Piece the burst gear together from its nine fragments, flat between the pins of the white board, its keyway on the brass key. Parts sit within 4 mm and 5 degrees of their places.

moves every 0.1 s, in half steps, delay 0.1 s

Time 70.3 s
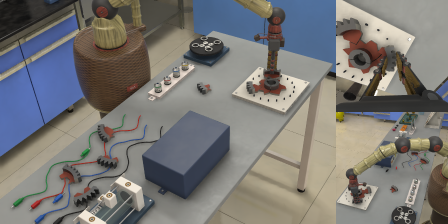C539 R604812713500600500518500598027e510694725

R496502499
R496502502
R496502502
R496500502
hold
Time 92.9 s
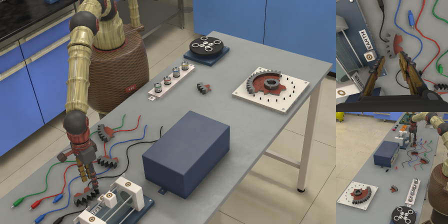C539 R405806538500600501438500579045e405695636

hold
hold
R502496504
R503494506
hold
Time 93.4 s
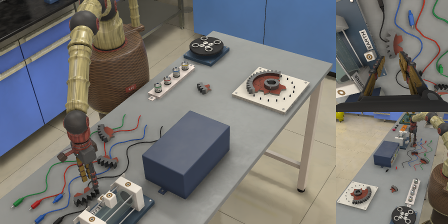C539 R405806538500600500438500579045e405695636

hold
hold
R499498501
R488508489
R477522478
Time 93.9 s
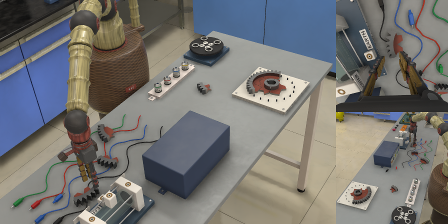C539 R406806538500600500438500579045e405695636

R471536470
R474544472
R484544485
R494536497499500501481
R502516504
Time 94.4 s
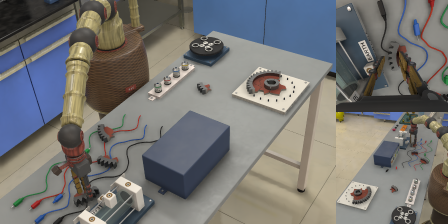C539 R400816531500600501438499579045e402712631

hold
hold
hold
hold
hold
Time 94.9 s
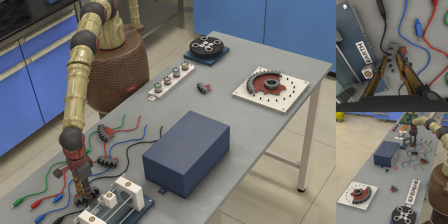C539 R400819531499600501438499579030e402714631

hold
R500496506499500499495
R500482506
R500466506
R500448506500500500500
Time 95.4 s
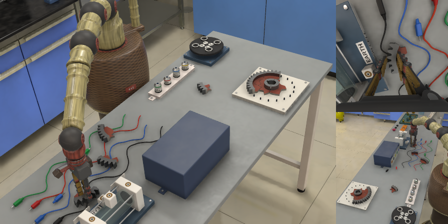C539 R400818531500600500438500579030e402713631

R505438513
R518434536500502500500
R534432560500504500500
R549446588500508500500
R557466602501512501500
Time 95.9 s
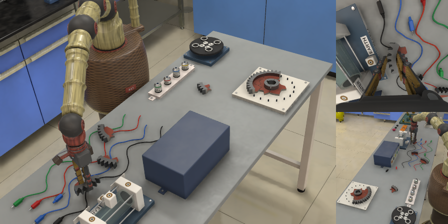C539 R403805537500600500440500580030e404695636

R562484612503518500500
R563490613503522500500
R565496617503522500500
R566496619503522500500
R568494620503522500500
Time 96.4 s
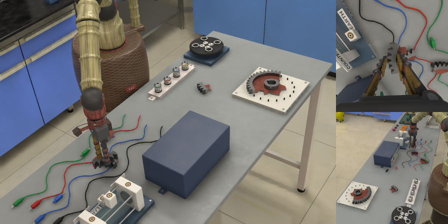C539 R418801565500600499453500588030e412670651

R568494620501524499500
R568494617501524499500
R569494616503522500500
R575494613503522500500
R580496610501522499500
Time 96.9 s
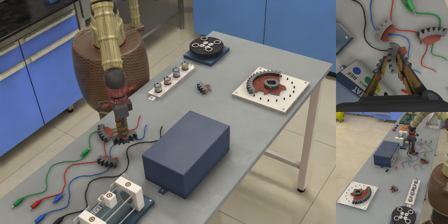C539 R435801595500600499472501596030e421656667

R584496606501524499500
R590496600503524500500
R595494594503522500500
R601496591501522499500
R605496584501522499500
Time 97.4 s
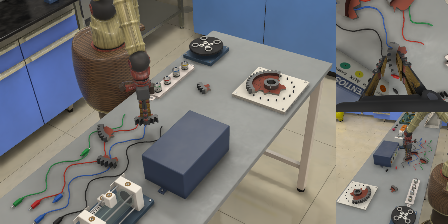C539 R457801622499600500492500600030e432649681

R609496580501522499500
R613494573503524497500
R616496567503524497500
R620494557501522499500
R623494551500522497500
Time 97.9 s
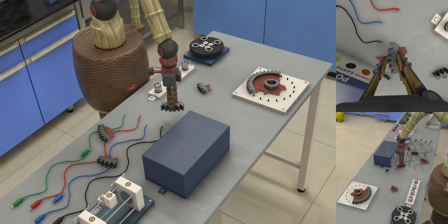C539 R485801642499600500513500599030e446648691

R627494547500524497500
R627496541500524497500
R629496535501522499500
R631494528503522497500
R634494525501522496500
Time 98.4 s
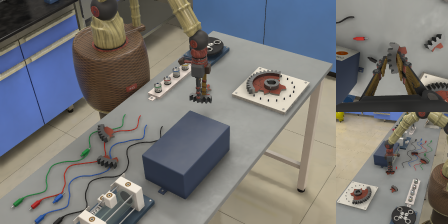C539 R517801654498600499533501594030e463653697

R632494524500524497500
R632494527500524497500
R632494527500522497500
R631494525500520497500
R631496525500518497500
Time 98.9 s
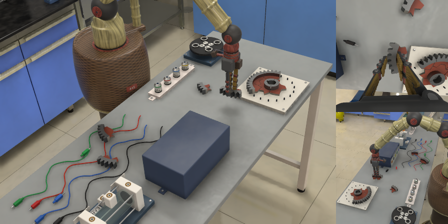C539 R551801661498600500551501586030e480664700

R621498524500514497500
R608504523500508497500
R582510515
R555516512
R526512505
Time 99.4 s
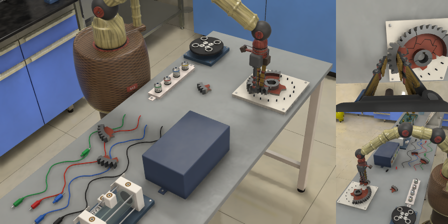C539 R581803667498600500560501580030e496680702

R507502501
Re511510494
hold
hold
hold
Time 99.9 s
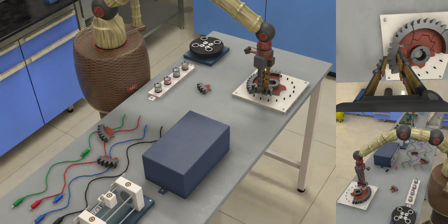C539 R584805668499600500560500580030e499683702

R499494501
hold
R496496502
R496498499
R496500499500502500500
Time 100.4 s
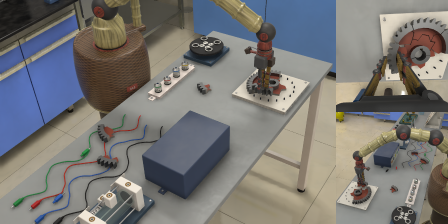C539 R584806668499600500560500580030e499683702

R496500499
R494502500
R496502502
R496502502
R497500500
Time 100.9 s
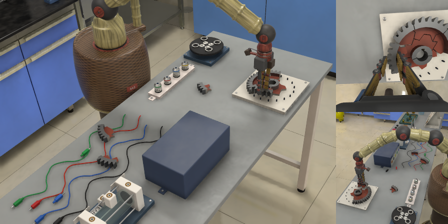C539 R584808667499600500561500579030e499685702

R497502500
R497504503
R497506506
R499506504
R497504503
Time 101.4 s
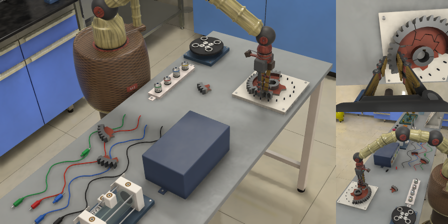C539 R584810668499600500561500580030e500686702

R496504502
R494502500
R494504500
R497502500
R499504501
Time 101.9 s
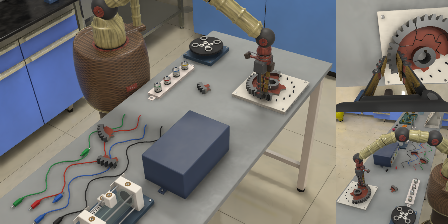C539 R584812668499600500561500580030e500688702

R499502501
R496502502
hold
hold
R497498500499500499511
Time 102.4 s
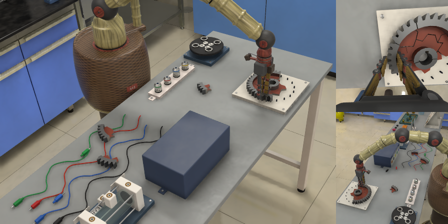C539 R585814668499600501561500579030e501689701

hold
hold
hold
hold
R496496502
